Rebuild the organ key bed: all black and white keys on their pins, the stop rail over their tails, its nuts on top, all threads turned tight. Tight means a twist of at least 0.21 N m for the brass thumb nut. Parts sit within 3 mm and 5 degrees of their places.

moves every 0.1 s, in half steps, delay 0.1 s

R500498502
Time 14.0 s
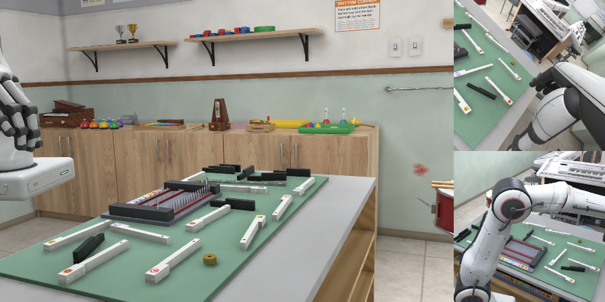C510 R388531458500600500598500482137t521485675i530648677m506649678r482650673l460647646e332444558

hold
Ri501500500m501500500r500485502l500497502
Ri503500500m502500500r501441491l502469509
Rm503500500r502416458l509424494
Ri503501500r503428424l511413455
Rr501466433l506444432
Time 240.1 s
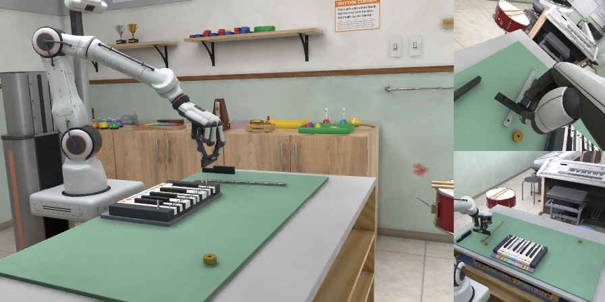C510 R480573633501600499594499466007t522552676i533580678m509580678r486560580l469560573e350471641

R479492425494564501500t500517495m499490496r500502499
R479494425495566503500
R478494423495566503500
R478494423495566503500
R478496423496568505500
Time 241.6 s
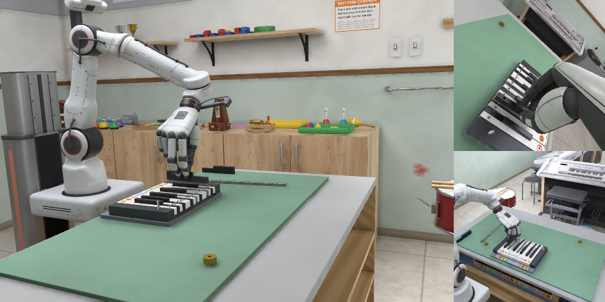C510 R464575580494600499462497408007t521552676i533580678m508579678r486561579l469560572e383471637

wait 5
R498500501
hold
hold
hold
hold
R497500499503502501500
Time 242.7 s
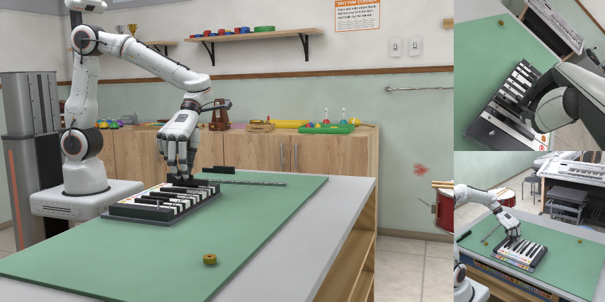C510 R464577580494600498461496408007t521552676i533580678m508579678r486561579l469560572e384471636

R499502498
R499506498
R499508498
R497510499
R498510501
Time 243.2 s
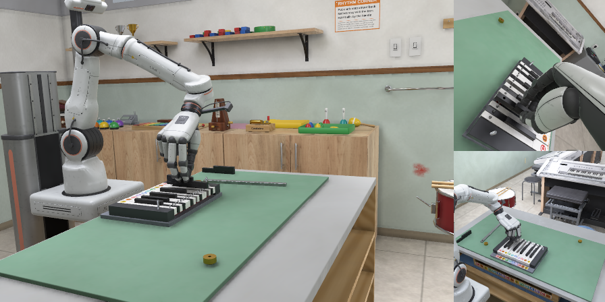C510 R464579579494600499461497408007t521552676i533580678m508579678r486561579l469560572e385471636

R498510501
R498510501
R497510499
R497510499
R497510499
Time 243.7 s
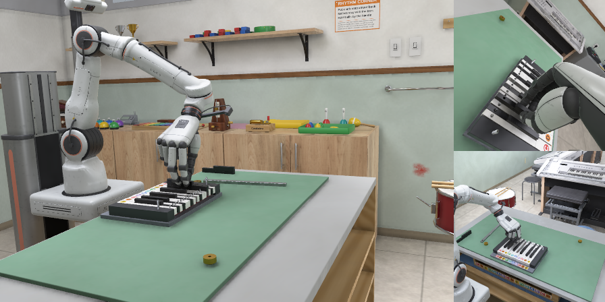C510 R464582579494600499461497408007t521552676i533580678m508579678r486561579l469560572e387471636

R498508501500500496500
R497506502498500492500
R493504504496500489500t500517494m500490494
R493504504494500490500
R500498500502500503500
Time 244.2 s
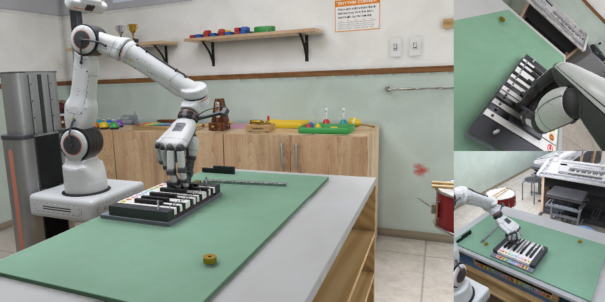C510 R463583580500600497460497408007t521552676i533580678m509580678r486561579l469560572e384471636

hold
hold
hold
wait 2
Rt500511496i499494498m499493497
Rt500503499i500499499m500498499
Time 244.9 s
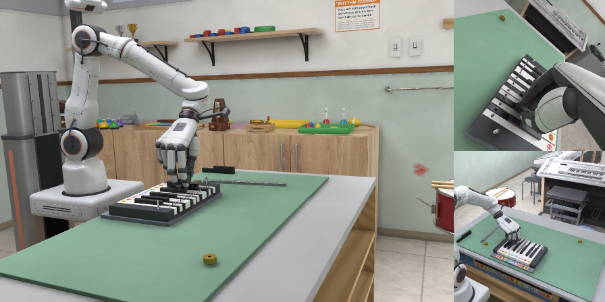C510 R463583580497600499460498408007t521552676i533580678m509580677r486561579l469560572e385471636

Rt500499500i500501500m500501500
Rt500499500i500502500m500502500
Rt500498500i500502500m500502500
Rt500497500i500502500m500502499
Rt500495500i500503500m500503499
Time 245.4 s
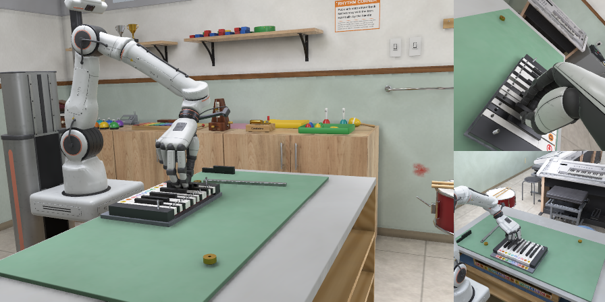C510 R463583579497600499460498408010t521551676i534583678m509583678r486561579l469560572e385471636

Rt500494501
R500498500t500493501i500501500m500501500
R500494500
R498486501t500493501
R498476501t500494501
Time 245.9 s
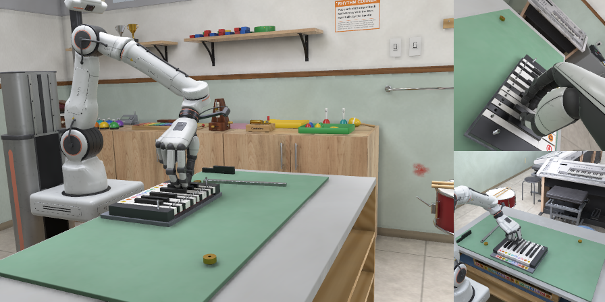C510 R463583579497600499460498408015t521549675i534585678m509585677r486561579l469560572e385471636

R498472501t500496501
R498482501t500501500m500501500r500498503l501498503
Rt500503500i500501500m500501501r500498505l501497504
Rr500497510l501497508
Rm500501501r500498508
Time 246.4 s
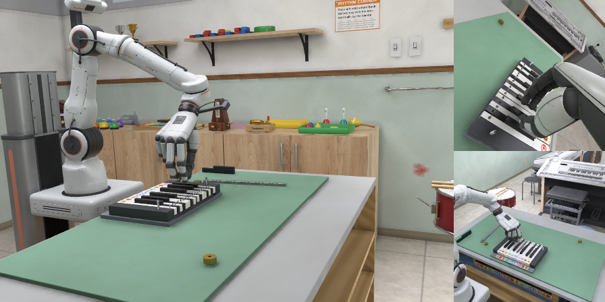C510 R463578580497600499461498408020t521545676i534585678m509586677r486560582l469558575e383471637

R499494503t500496500i500505500m500505500r500500505l500500505
R503482510501500502500t500492500i500509500m500509500r500500503l500500502
R508472527r500500503l500500502
R516476557503500501500l501500502
R523488586502502499500r500499502l501500502
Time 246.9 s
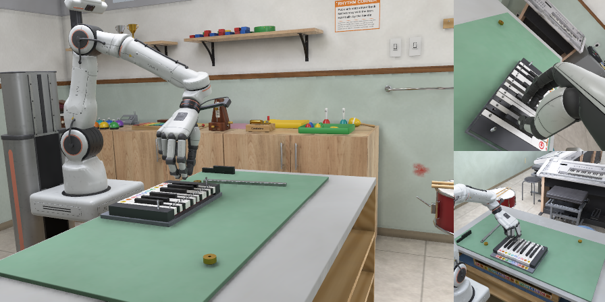C510 R464575582497600499460498408033t521540676i534594678m509594678r486558591l469556582e382470637

R528496604r500499502
R530500616l500499501
R530502616503502501500
R530504616504502500500
R530504616
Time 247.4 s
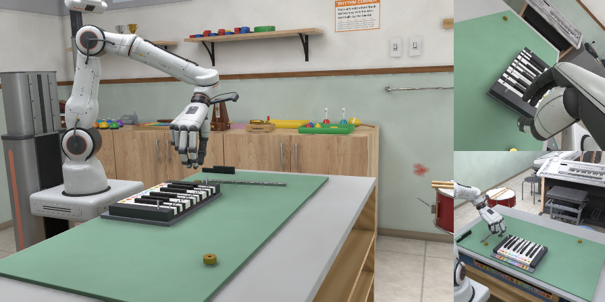C510 R472573610497600498459497409036t521538676i534595678m509595678r486557594l469555584e387471641

R531502618503502498500l501500500
R531502618
R529504614
R530504616506500499500
R531502613505502497500
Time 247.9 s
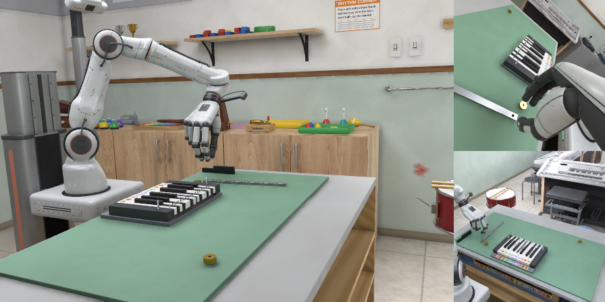C510 R480574642498600498457497410036t521538676i534595678m509595678r486557594l470555584e398475649

R527502606
R524502597
R519500576
R515498551
R506500524
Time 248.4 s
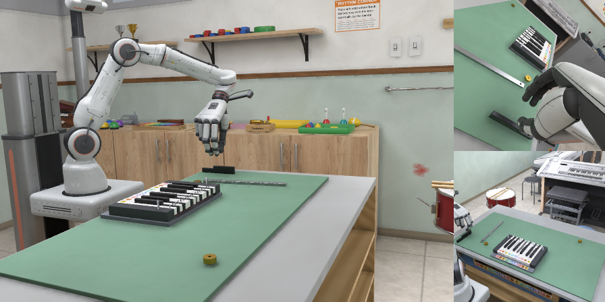C510 R488575669498600499456498410036t521538676i534595678m509595678r486557594l470555584e409481659

hold
hold
hold
hold
hold
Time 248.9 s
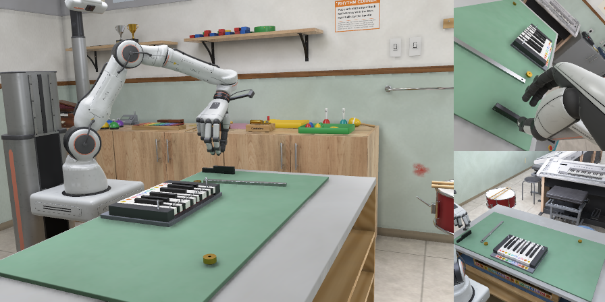C510 R489575672499600500457500410036t521538676i534595678m509595678r486557594l470555584e410482661

R499498498
R498496497
hold
R499498498
hold
R499500498m500499500
R499516498502502499500t500504500i500496500m500495500
R497538499501502497500
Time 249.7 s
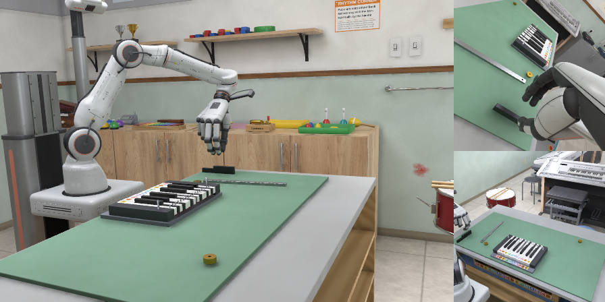C510 R489575672499600501457500410036t521538676i534595678m509595678r486557594l470555584e410482660

R497556499i500496500m500495500
R498562501t500503500i500495500m500495500
R498552501t500503500m500495500
R497534499t500503500i500495500m500495500
R499514498499500498500t500503500i500495500m500494500
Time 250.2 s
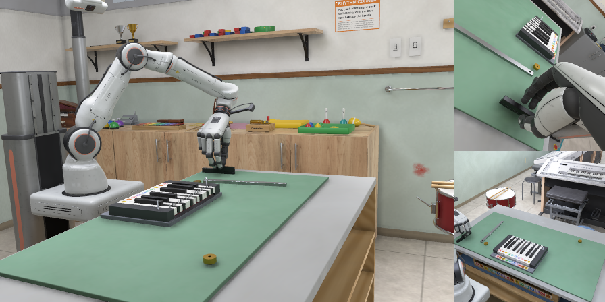C510 R489589672500600500456500410022t522544676i534588678m509586678r486557594l470555584e413485662

R499504498t500503500i500495500m500494500
Rt500504500i500495500m500494500
Rt500504500i500495500m500494500
Rt500504500i500495500m500498500
Rt499499500i500495500m500500499
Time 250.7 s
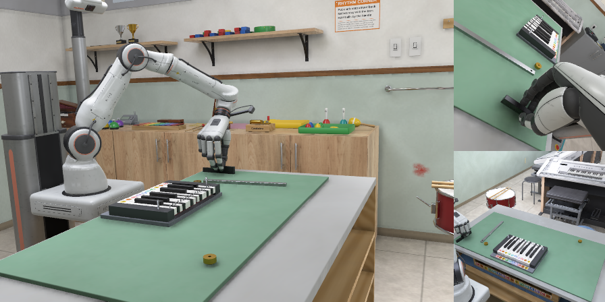C510 R489591672500600500456500410010t522548677i534580678m509579679r486557594l470555584e414485663

Rt500502500i500499500m499497499
Rt500509497i499496498m499493497r500501498l500501498
Rt502518495i498494497m499490496r500500496l501500496
Rt502521493i498491496m499490495r500500496l501501496
Rr500500496l501501496
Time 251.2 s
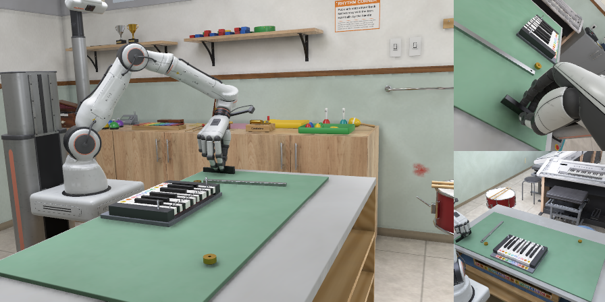C510 R489591672500600500456500410007t522549676i533579678m509577678r486557591l470556582e414485662

Rm499490496r500500496l501501496
Rr500500496
R497486495501498502500m500489495r500501496l500501497
R497470490501494502500r499501496l500501497
R492464477500480500500
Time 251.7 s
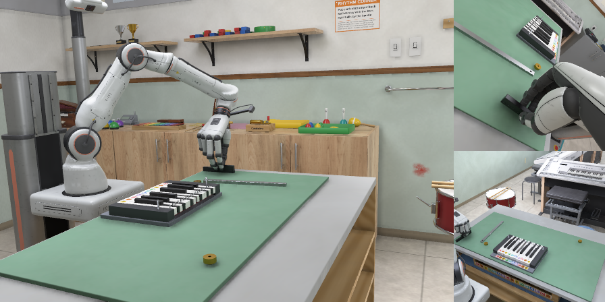C510 R489589672499600500457500410007t522550676i534578678m509577678r487557585l470557577e413485662

R486468458500464500500r499501496l500501497
R480474440501450497500
R475478427499438498500
R472480422499434498500t501519494r500502498l500501499
R474482421499434498500
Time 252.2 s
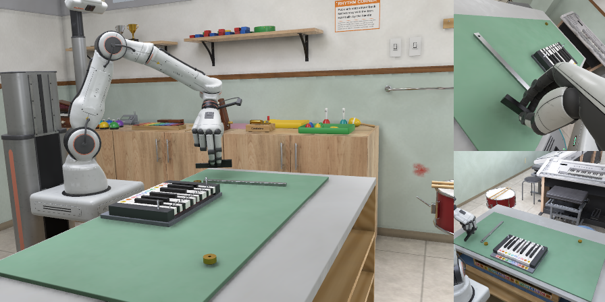C510 R485582657499600501499501400007t522550676i534578678m510577678r486558581l469559573e397475653

R474486421498434497500
R474488421498434497500r500502499
R474488421498434497500
R474488421500434496500
R475490431500442496500
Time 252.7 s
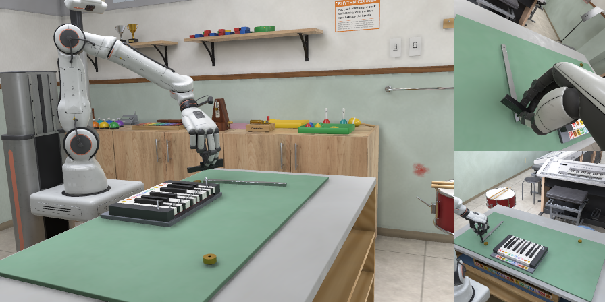C510 R478579636500600502558502419007t522550676i534578678m510577678r486561579l469560572e367469640

R480490443498452497500
R483492450499458498500
R486492455499464498500
R488494461501472497500
R491494468501476497500
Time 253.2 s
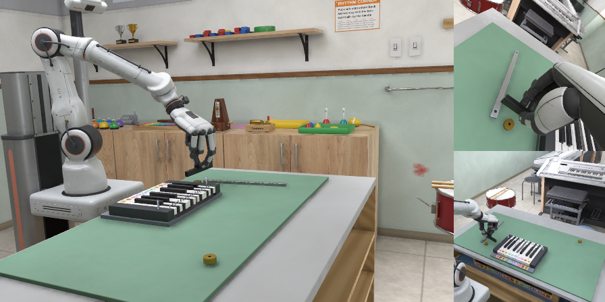C510 R474577622500600503587502450007t522550676i534578678m510577678r486561579l469560572e349471642

R491496468499476498500
R490496469499476498500
R490496469499476498500
R491496471500476500500
R491498471500476500500
